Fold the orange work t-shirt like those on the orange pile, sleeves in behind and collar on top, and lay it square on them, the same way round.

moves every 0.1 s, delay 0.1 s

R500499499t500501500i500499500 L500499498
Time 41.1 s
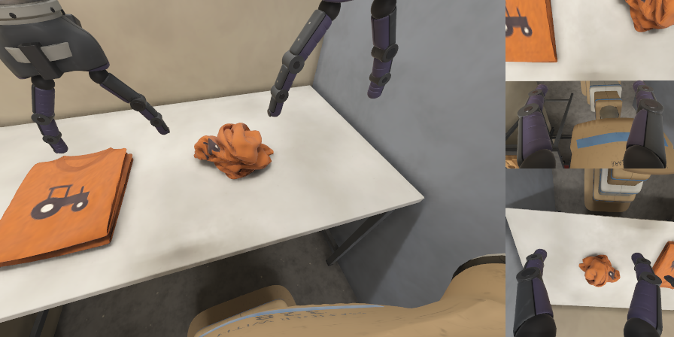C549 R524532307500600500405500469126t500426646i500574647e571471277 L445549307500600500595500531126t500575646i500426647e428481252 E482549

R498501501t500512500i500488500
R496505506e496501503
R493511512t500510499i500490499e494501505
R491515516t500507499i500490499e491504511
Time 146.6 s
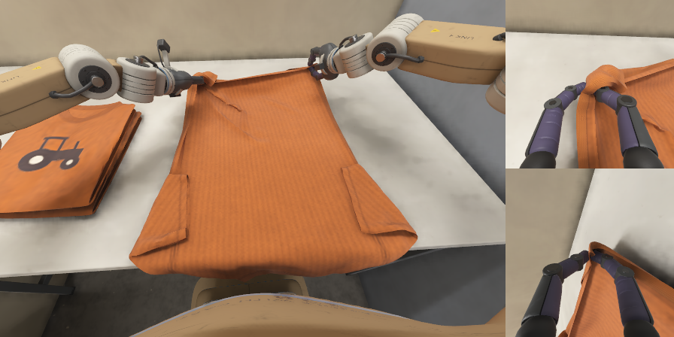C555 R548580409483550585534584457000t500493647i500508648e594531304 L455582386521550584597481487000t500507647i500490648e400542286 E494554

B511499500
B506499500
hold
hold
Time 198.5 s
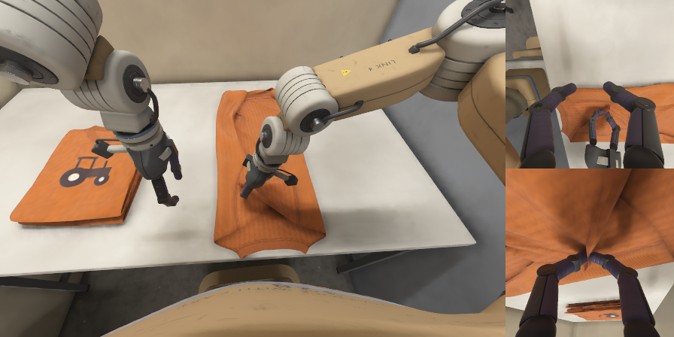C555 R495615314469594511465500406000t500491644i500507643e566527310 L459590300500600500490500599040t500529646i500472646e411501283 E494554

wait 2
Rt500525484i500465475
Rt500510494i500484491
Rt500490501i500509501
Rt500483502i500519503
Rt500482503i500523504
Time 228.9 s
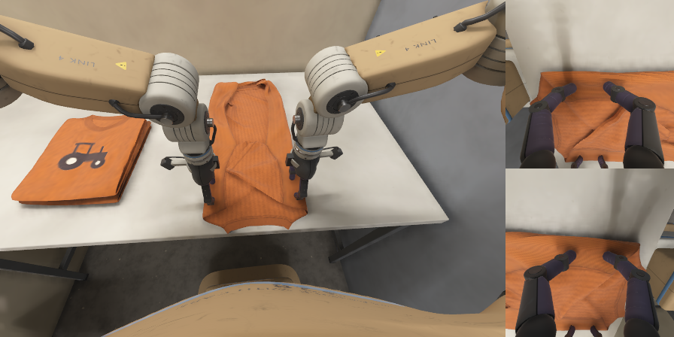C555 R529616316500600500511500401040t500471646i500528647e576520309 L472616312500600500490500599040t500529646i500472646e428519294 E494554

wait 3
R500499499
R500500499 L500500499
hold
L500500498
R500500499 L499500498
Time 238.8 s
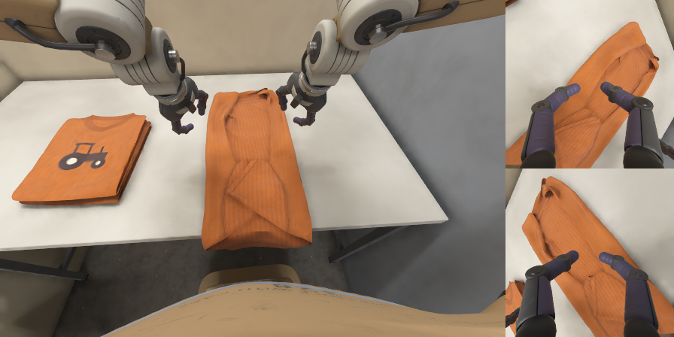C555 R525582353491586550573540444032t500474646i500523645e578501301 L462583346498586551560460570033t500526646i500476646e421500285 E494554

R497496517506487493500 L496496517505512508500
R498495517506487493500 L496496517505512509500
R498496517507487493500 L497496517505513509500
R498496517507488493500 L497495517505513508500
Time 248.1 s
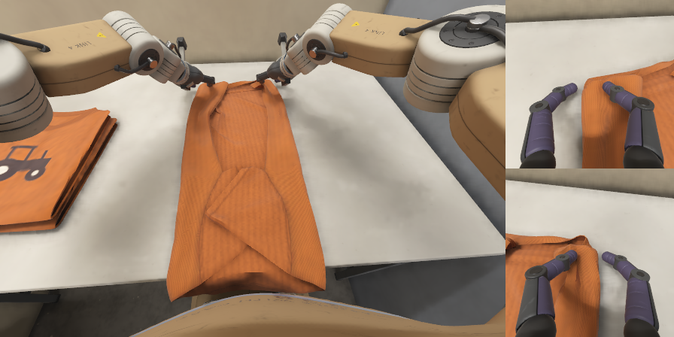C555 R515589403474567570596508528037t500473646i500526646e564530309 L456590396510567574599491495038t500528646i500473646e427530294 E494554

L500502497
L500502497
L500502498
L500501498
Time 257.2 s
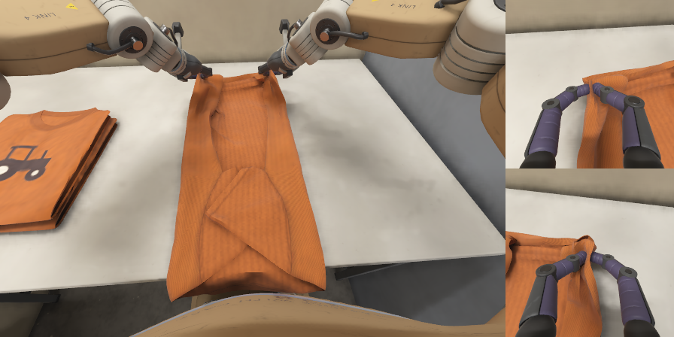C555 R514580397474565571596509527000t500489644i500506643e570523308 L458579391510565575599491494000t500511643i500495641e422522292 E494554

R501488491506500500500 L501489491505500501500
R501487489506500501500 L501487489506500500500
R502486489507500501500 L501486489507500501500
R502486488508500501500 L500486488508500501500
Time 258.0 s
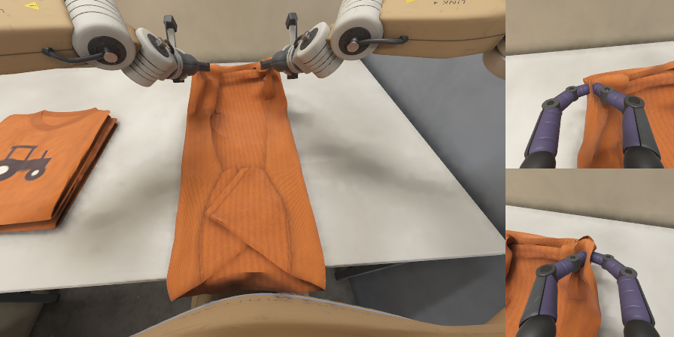C555 R515569389473549583596504528000t500489644i500506643e581518306 L459569383508549587600496494000t500511643i500495641e412516289 E494554

R501490484509501501500 L501489485508499502500
R501490484509501501500 L501490485508499502500
R502492485508501500500 L502492486508499501500
R501493487506501500500 L501494487507499501500
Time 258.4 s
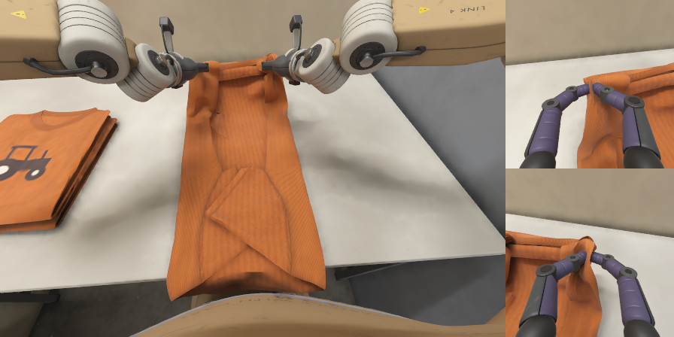C555 R516565383474538589596502527000t500489644i500506643e585518305 L459565377506539592600499495000t500511643i500495641e409515288 E494554

R501494490505501500500 L501495490505499501500
R501495492504501500500 L501495493504499501500
R500497495 L501496495
hold
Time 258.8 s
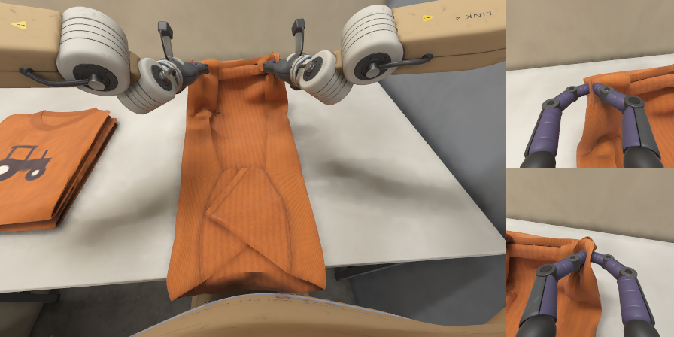C555 R516563380475532592596500526000t500489644i500506643e586517305 L460563374504532595600500496000t500511643i500495641e409515288 E494554

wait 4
L500499499
hold
hold
L500498499
hold
B499500500
B492500500
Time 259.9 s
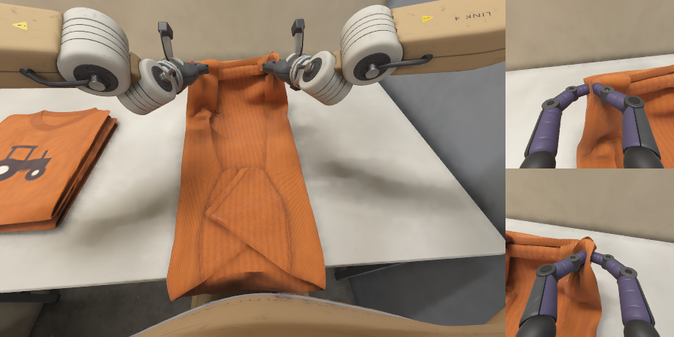C555 R516563380475532592597500526000t500489644i500506643e586517305 L460563374504532595600500496000t500511643i500495641e409515288 E494554

B479501500
B465502500
R500495495501500500500 B453503500
B444503500
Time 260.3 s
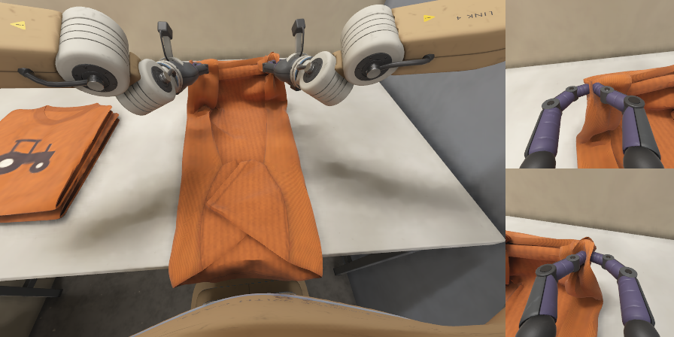C555 R516564379475532591596500526000t500489644i500506643e586517301 L460564373504532595600500496000t500511643i500495641e409514284 E494554

B440503500
B440503500
B443503500
B451502500
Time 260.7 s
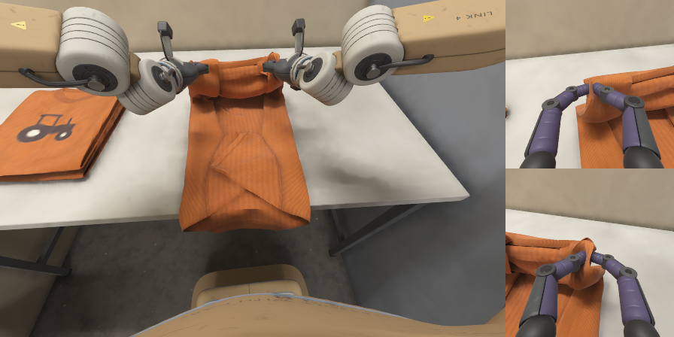C555 R516563380475531592596500526000t500489644i500506643e586517305 L460563374504532595600500496000t500511643i500495641e409514288 E494554

L500500500 B463502500
B477501500
hold
hold
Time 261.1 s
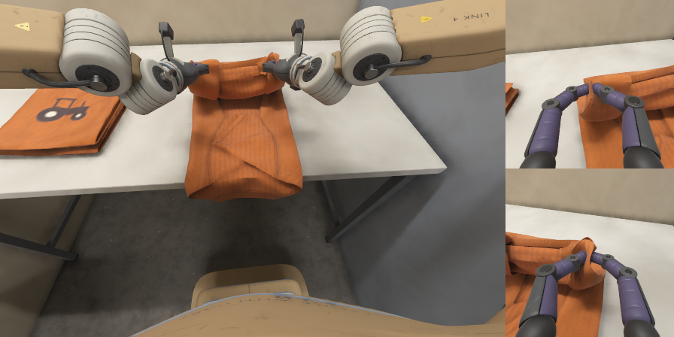C555 R516563381475531592597500526000t500489644i500506643e586518306 L460563375504532595600500496000t500511643i500495641e409515289 E494555

hold
hold
hold
R500498497
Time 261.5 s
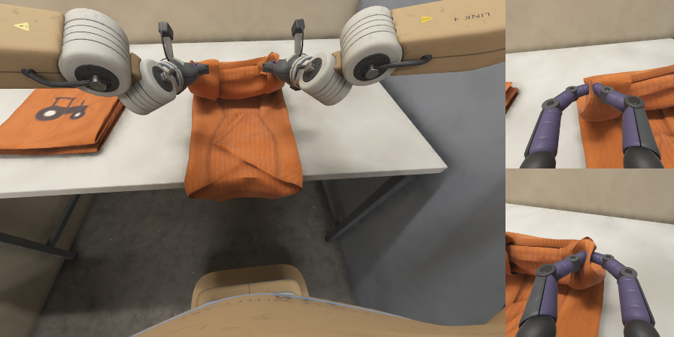C555 R516563380475531592596500526000t500489644i500506643e586517305 L460564374504532595600500496000t500511643i500495641e409515287 E494554

hold
hold
hold
hold
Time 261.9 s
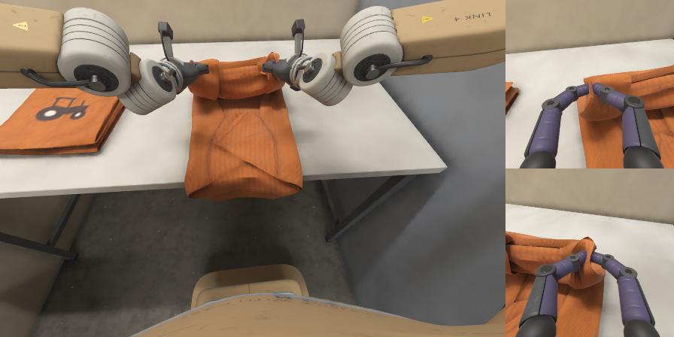C555 R516563380475531592596500526000t500489644i500506643e586517305 L460563374504532595600500496000t500511643i500495641e409515288 E494554

B495500500
B485500500
B472501500
B459501500
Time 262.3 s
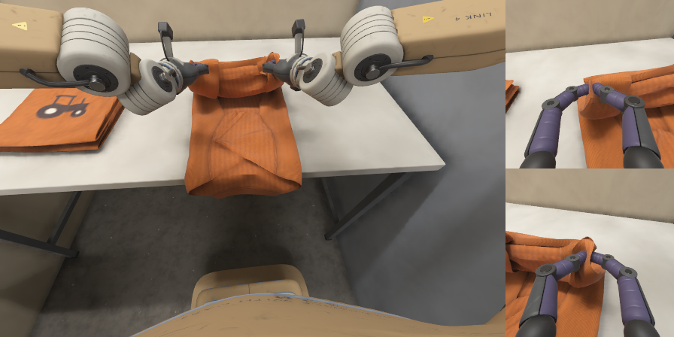C555 R516564379475531592596500526000t500489644i500506643e586517305 L460564373504532595600500496000t500511643i500495641e409514288 E494554

B449501499
B441502499
B436502500
B436502500
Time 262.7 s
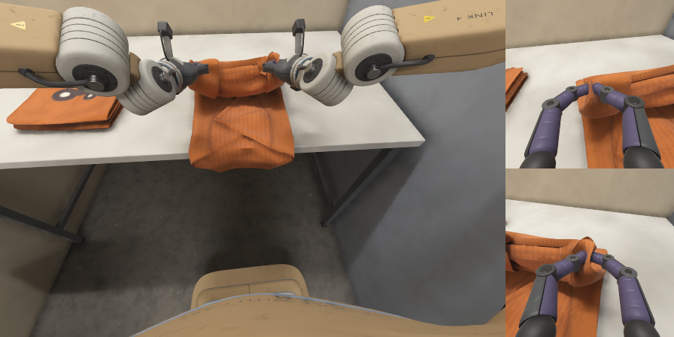C555 R516563379475531592596500526000t500489644i500506643e586517305 L460563373504532595600500496000t500511643i500495641e409514287 E494554

B438501500
B444501499
B452501499
B464501500
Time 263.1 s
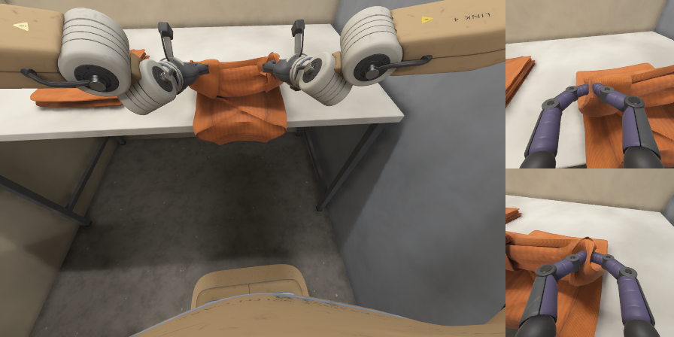C555 R516563380475531592597500526000t500489644i500506643e586517308 L460563374504532595600500496000t500511643i500495642e409515291 E494554

B478501500
hold
hold
hold
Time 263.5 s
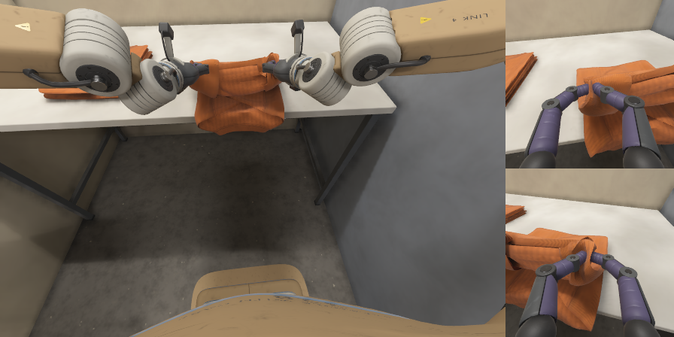C555 R516564381475531592597500526000t500489644i500506643e586518306 L460563375504532595600500496000t500511643i500495642e409515289 E494555

hold
hold
hold
hold
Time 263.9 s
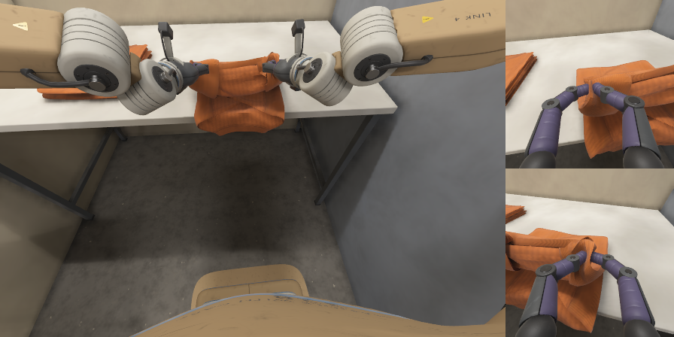C555 R516563380475531592596500526000t500489644i500506643e586517305 L460563374504532595600500496000t500511643i500495642e409515288 E494554

hold
hold
hold
R500498498502500500500 L500498498502500500500
R500499498504501501500 L500499498504499500500
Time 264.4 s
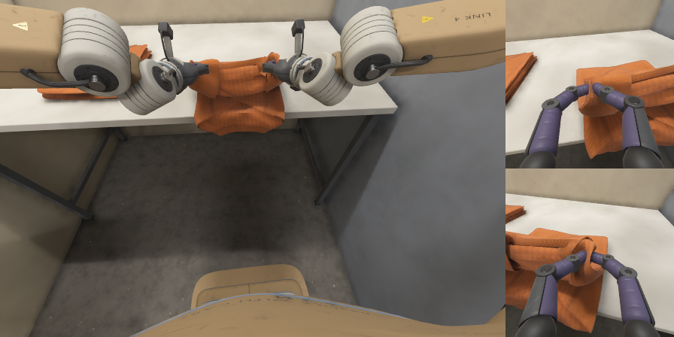C555 R516563380475531592596500526000t500489644i500506643e586517305 L460563374504532595600500496000t500511643i500495642e409515288 E494554

R499500498505501501500 L500500498505499500500
R499500498506501501500 L501500498507499500500
R500500498508501501500 L500500498508499500500
R500500497510501502500 L500500498510498500500
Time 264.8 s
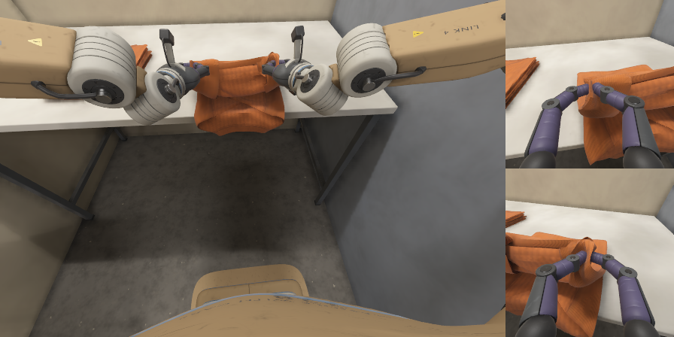C555 R516564380476523594597500525000t500489644i500506643e586519306 L460564374503523597600501497000t500511643i500495642e410516288 E494554

R499500497511501502500 L500500497511498501500
R500500498511502502500 L500501497511498501500
R500500498510502502500 L500501498510498500500
R500500498510502502500 L500500498511498500500
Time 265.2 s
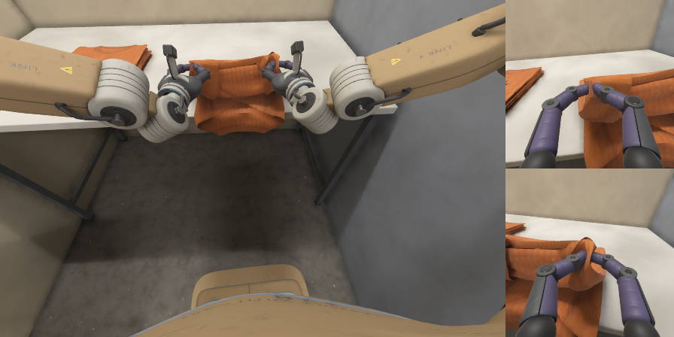C555 R516564379478508597597499522000t500489644i500506643e582518306 L460564373500509600600502500000t500511643i500495642e413518290 E494554

R499500498511502502500 L500500498511498500500
R499501498511502502500 L500501498511498500500
R500501499510502502500e464502500 L500501499510498501500
R501501498510502502500 L501501498510498501500
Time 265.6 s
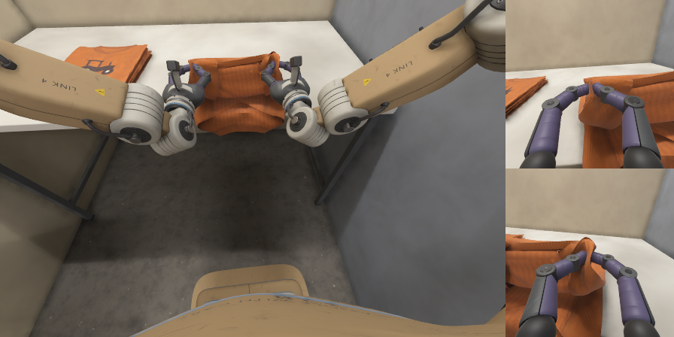C555 R516565379480493598598498520000t500489644i500506643e569515306 L460565373497493600600502503000t500511643i500495642e420519292 E494554

R499498498510502502500 L500500498510498500500
R500501498509503502500 L500501498510498500500
R500500498510502502500 L501501499510498500500
R500501498510502502500 L501501499511498500500
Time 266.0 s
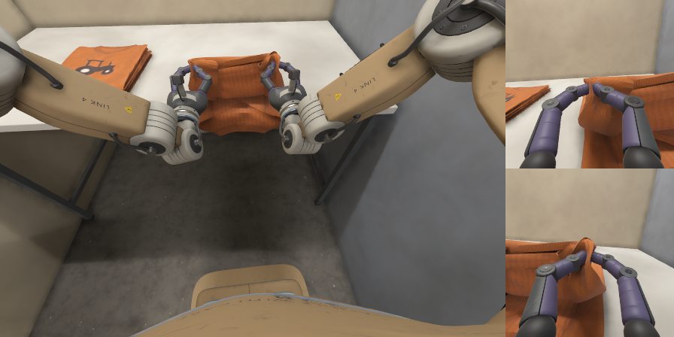C555 R516565379483479596599499517000t500489644i500506643e559519307 L460565373494479598600502506000t500511643i500495642e428523293 E494554

R499500498511502502500 L500501498511498501500
R500501499511502502500 L500500498511498501500
R500501498510502502500 L500500498510498500500
R499500498509502502500 L500501499510498500500
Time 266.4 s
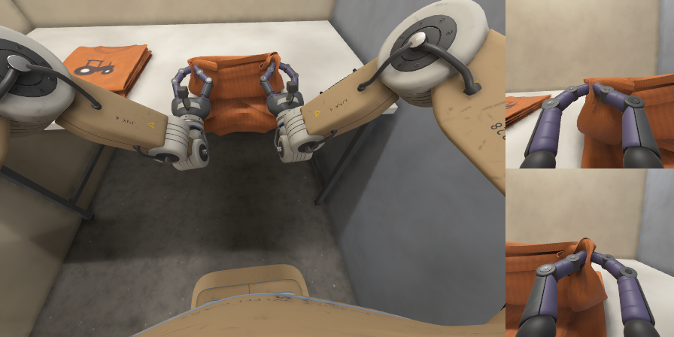C555 R516566378486464592599499515000t500489644i500506643e554529307 L460565373492464593600501509000t500511643i500495642e434530294 E494554

R500500498509502502500 L499500499509498500500
R500500499508502501500 L500500498508498500500
R500499498507502501500 L500500498506498500500
R500499498505501501500 L501499498505499500500
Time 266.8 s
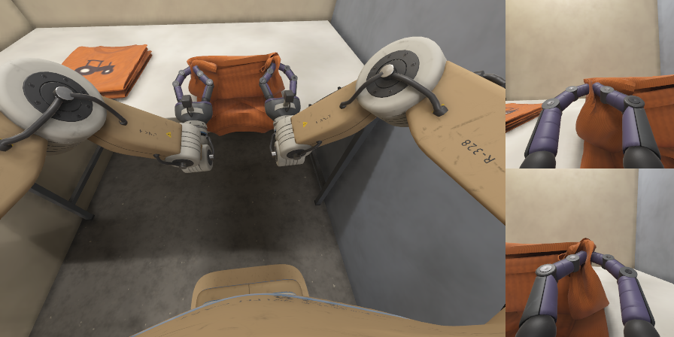C555 R516566378489453587599499512000t500489644i500506643e551537307 L460566372490452587599500511000t500511643i500495642e438538294 E494554

hold
hold
hold
L499499499
hold
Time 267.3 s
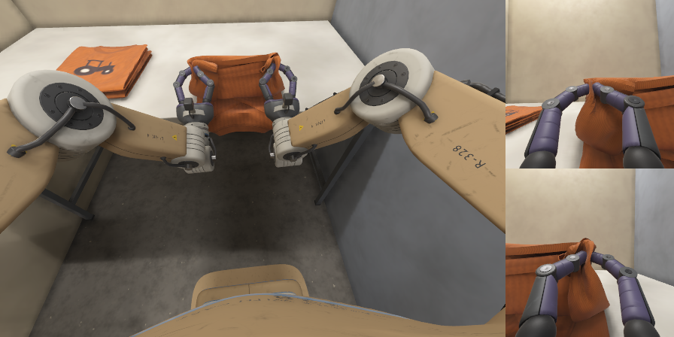C555 R516566378490450586599500512000t500490644i500506643e550540307 L460566372490450586599500512000t500511643i500495642e440541294 E494554

hold
E502493
E508471
E515442
E520420
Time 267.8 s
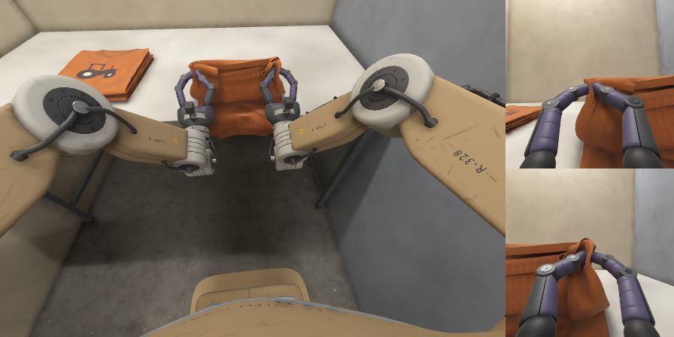C553 R518567377491450586599500511000t500490644i500506643e550541306 L461567372490450586599500511000t500511643i500495642e440541294 E495553

E520419
E515439
hold
hold
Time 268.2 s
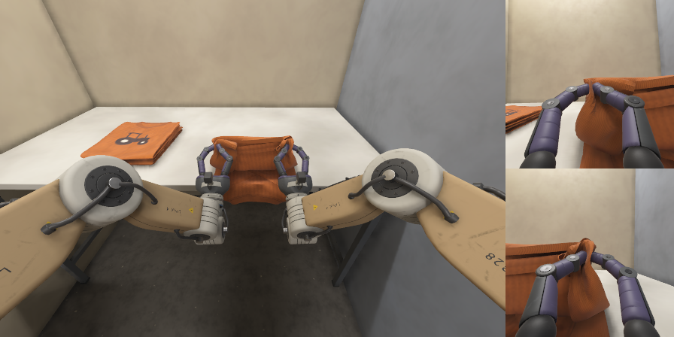C537 R528573373497450586600500504000t500490644i500506643e556547299 L471573372497450586600500504000t500511643i500495642e445548295 E499536

hold
hold
hold
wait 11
R500496501499500500500 L500495501499500500500
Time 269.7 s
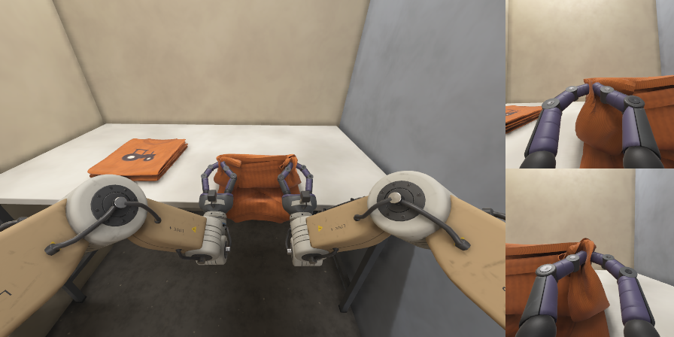C532 R531575372499450586600500502000t500490644i500506643e557549298 L474575372498450587600500502000t500511643i500495642e447549296 E500531

R500492504497500500500 L500492504497500500500
R500488507495500500500 L500488507495500500500
R500485509493500500500 L499485509493500500500
R500482512491500500500 L499483512492500500500
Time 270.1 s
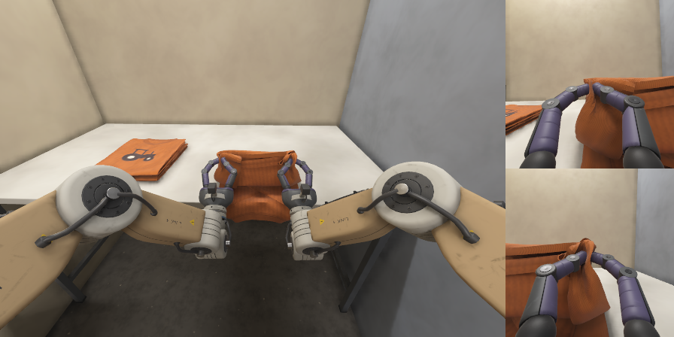C532 R531572374498453588600500502000t500490644i500506643e558545298 L474572374498453588600500502000t500511643i500495642e446546296 E500531

R500480514490500500500 L500480514490500500500e499477499
R500480515490500500500 L500479515489500500500
R500479516490501500500 L499479515489500500500
R500479516489501500500 L499479515490500500500
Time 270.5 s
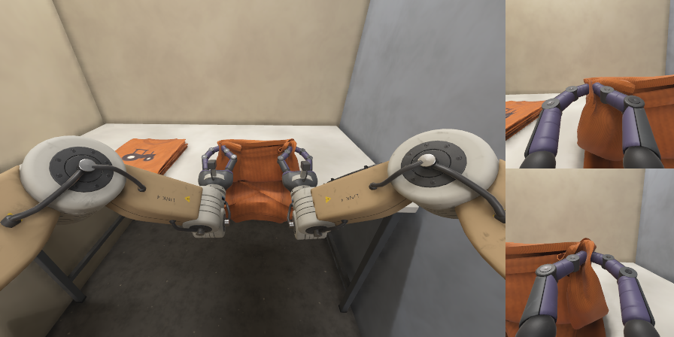C532 R531564381498467595600500502000t500490644i500506643e559533297 L474564381498468595600500502000t500511643i500495642e444536296 E500531

R500478515489500500500t500529482e502471493 L499478515490500500500
R500478515489500500500e504473492 L500478515489500500500e496476494
R500477516490500500500e503477492 L500478516489500500500e493480495
R499478516490500499500e504482493 L500478516490500500500e491485496
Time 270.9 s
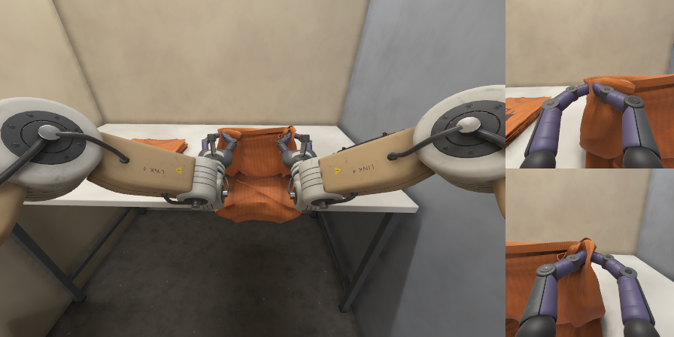C532 R531556389499483598600500501000t500490644i500506643e559521294 L474556389498483598600500502000t500511643i500495642e442525294 E500531

R499477516490499499500e508486495 L500476517491500500500e491488497
R500478516491499500500e509491497 L500477516491501500500e492492499
R500477516492500500500e508496499 L500476516492501500500e493496499
R500476516492500500500e507499500 L500477517492501500500e496500501
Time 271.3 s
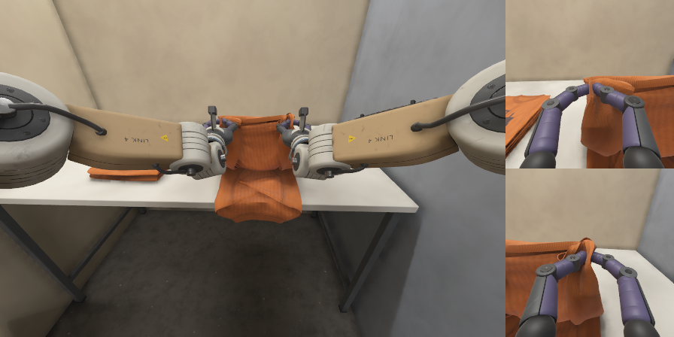C532 R530548397499496600600500501000t500490644i500506643e562514291 L474548397498496600600500502000t500511643i500495642e439519292 E500531

R499477517492500500500e505502502 L499477517492500500500e501504500
R500477516492499500500e501505503 L499477516492500500500e507503501
R500479515492499500500e498508504 L500479515492500500500
R500480513493500500500e494511504 L500480513493500500500
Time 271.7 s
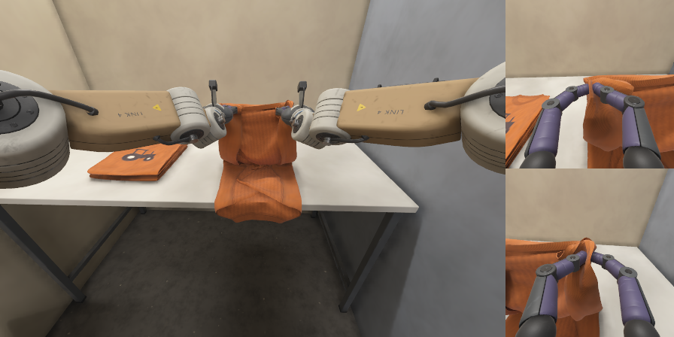C532 R530539404498508600600500502000t500490644i500506643e565514291 L474539405498508600600500502000t500511643i500495642e439518292 E500531

R500483511494500500500e489512504 L500483511495500500500e517513502
R500487508496500500500e487512504 L499487509496500500500
R500490505497500500500e488511503 L498491505497500500500
R500495502 L499494500
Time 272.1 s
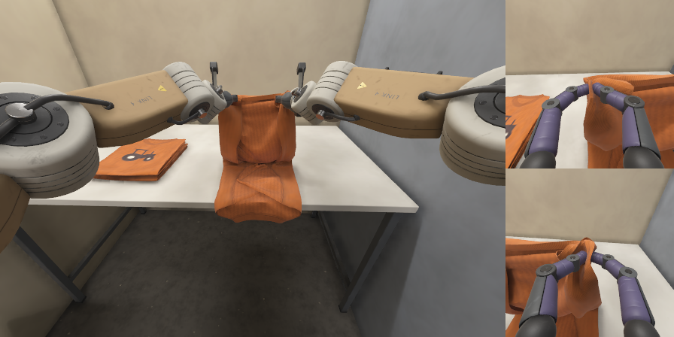C532 R530533409498516599600500502000t500490644i500506643e562517292 L474533410498516599600501501000t500511643i500495642e446521292 E500531

R501496499
hold
L499499497
hold
hold
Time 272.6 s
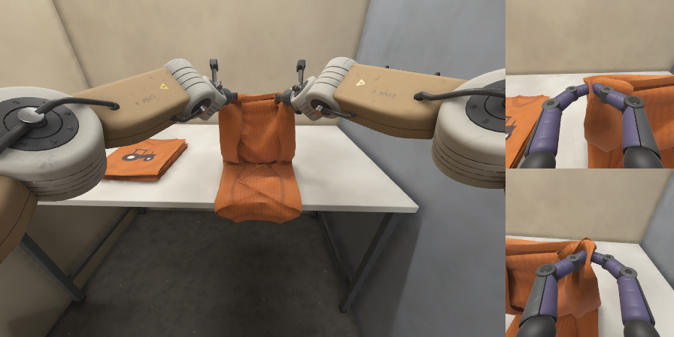C532 R530533410498517599600500502000t500490644i500506643e560518292 L474532411498516599600501501000t500511643i500495642e448522292 E500531

hold
hold
hold
R500498496
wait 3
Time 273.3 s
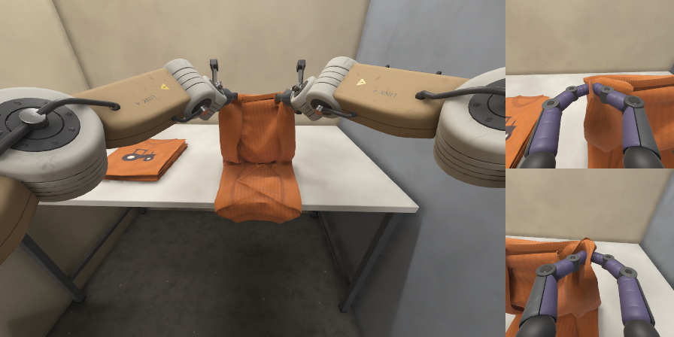C532 R530533410499517599600500502000t500490644i500506643e560518292 L474532411498516599600501501000t500511643i500495642e448522292 E500531

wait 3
B501500500
B507500500
R501499498 B516500500
B523500500
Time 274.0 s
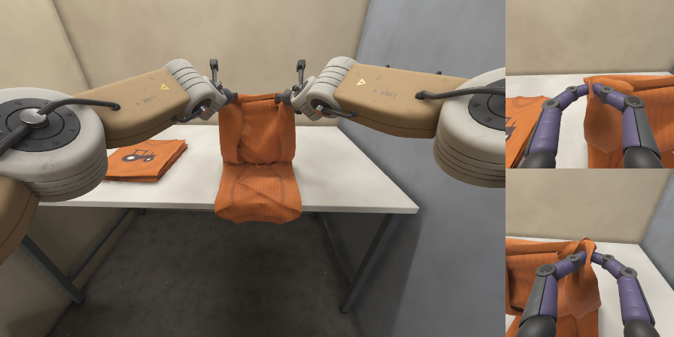C532 R530532410498516599600500502000t500490644i500506643e560518292 L474532411498516599600501501000t500511643i500495642e448523292 E500531

B524500500
B520500500
B511500500
hold
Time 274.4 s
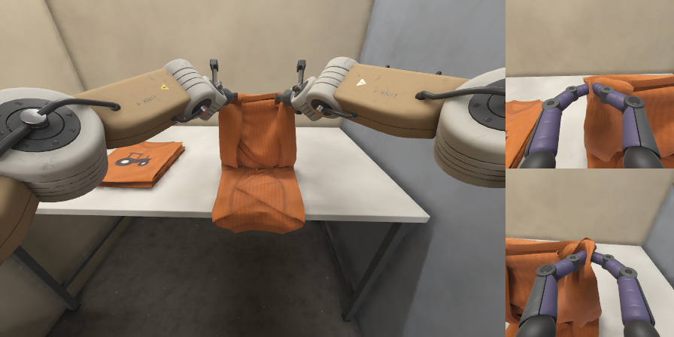C532 R530533410499517599600500502000t500490644i500506643e561518291 L474533411498516599600501501000t500511643i500495642e448522291 E500531

hold
hold
hold
hold
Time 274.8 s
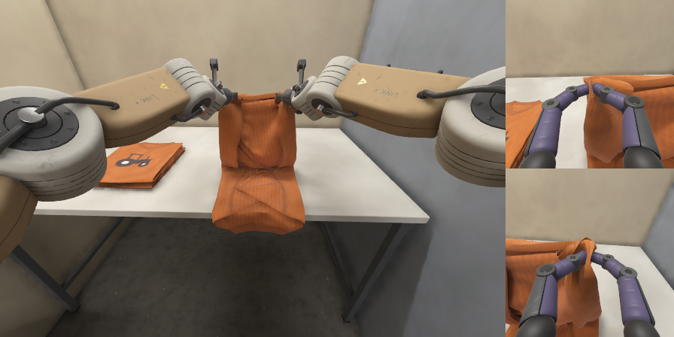C532 R530532410499517599600500502000t500490644i500506643e561517292 L474532411498516599600501501000t500511643i500495642e448522292 E500531

hold
hold
hold
hold
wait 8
